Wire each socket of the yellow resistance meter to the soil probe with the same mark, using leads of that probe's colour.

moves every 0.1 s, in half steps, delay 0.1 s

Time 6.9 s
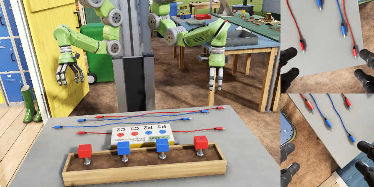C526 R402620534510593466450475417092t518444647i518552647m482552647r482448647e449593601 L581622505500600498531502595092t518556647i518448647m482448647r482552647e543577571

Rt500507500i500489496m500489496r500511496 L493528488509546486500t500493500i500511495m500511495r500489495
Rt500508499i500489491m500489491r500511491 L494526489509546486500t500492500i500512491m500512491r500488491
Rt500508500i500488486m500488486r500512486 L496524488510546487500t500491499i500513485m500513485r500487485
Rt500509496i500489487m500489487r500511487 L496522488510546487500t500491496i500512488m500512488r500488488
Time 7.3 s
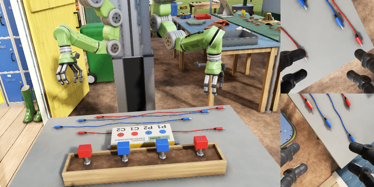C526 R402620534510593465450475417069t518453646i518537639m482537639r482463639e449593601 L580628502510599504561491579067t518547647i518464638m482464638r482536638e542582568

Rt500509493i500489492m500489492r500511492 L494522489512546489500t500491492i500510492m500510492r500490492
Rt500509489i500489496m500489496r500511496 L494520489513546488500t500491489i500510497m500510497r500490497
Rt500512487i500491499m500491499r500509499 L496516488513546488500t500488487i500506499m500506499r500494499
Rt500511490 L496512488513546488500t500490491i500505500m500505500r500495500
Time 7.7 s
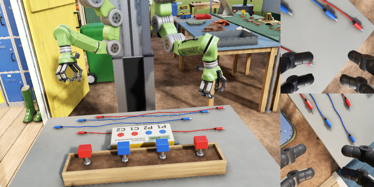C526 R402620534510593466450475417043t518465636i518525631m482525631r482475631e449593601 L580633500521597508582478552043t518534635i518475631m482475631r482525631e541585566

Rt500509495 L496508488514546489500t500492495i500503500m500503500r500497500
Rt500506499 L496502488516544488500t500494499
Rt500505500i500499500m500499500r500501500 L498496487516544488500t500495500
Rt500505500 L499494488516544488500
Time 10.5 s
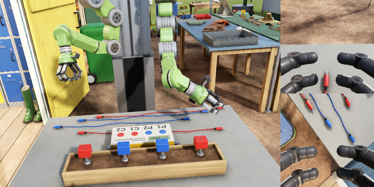C526 R402620534510593466450475417026t518479631i518521631m482521631r482479631e449593601 L580636479583556500500500400026t518521631i518479630m482479630r482521630e530592555

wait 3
R500498503 L501498504
hold
R500498503
hold
hold
R484500489
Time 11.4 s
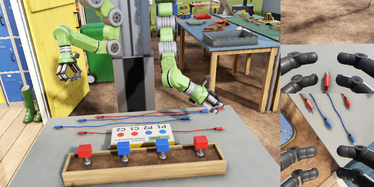C526 R402619534510593465450475417026t518479631i518521631m482521631r482479631e449593601 L580636479583556500500500400026t518521631i518479630m482479630r482521630e530592556

R470500477
R464498472
R464498472
R463498471
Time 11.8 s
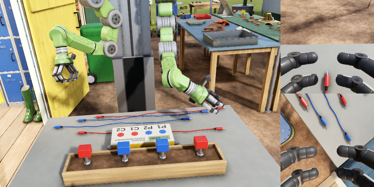C526 R396619529510593466450475417026t518479631i518521631m482521631r482479631e441594595 L580636479583556500500500400026t518521631i518479630m482479630r482521630e530592556

R468500474
R479498486
hold
hold
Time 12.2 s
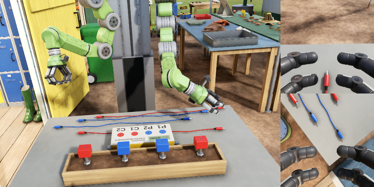C526 R390619525510593466450475417026t518479631i518521631m482521631r482479631e437595591 L580636479583556500500500400026t518521631i518479630m482479630r482521630e530592556

hold
hold
R486500488
R472500476
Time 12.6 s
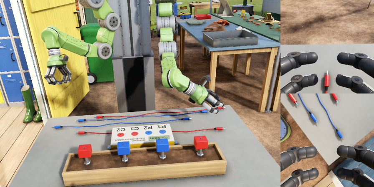C526 R389619524510593465450475417026t518479631i518521631m482521631r482479631e436595590 L580636479583556500500500400026t518521631i518479630m482479630r482521630e530592556

R463500471
R463498471
R464498472
R469498476
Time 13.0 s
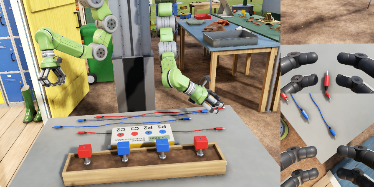C526 R382620518510593466450475417026t518479631i518521631m482521631r482479631e428595584 L580636479583556500500500400026t518521631i518479630m482479630r482521630e530592556

R482498486
R495498496
hold
hold
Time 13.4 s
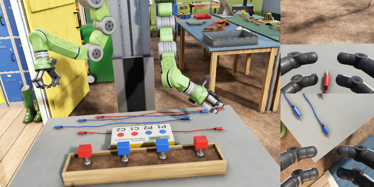C526 R379620515510593466450475417026t518479631i518521631m482521631r482479631e425595582 L580636479583556500500500400026t518521631i518479630m482479630r482521630e530592556

hold
hold
hold
R498502501500496503500
R498506501500492507500
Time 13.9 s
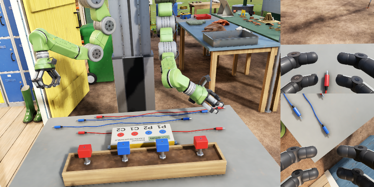C526 R379620515510593466451474417026t518479631i518521631m482521631r482479631e425595582 L580636479583556500500500400026t518521631i518479630m482479630r482521630e530592556

R498510501503488510500
R497512500504484515500
R496516501503480518500
R494520499503474520500
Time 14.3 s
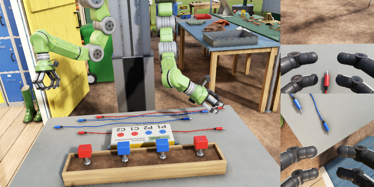C526 R378623515504595469464472411026t518479631i518521631m482521631r482479631e427596582 L580636479583556500500500400026t518521631i518479630m482479630r482521630e530592556

R495522496505470524500
R494522495505466526500
R492524493506462531500
R492524489505458534500
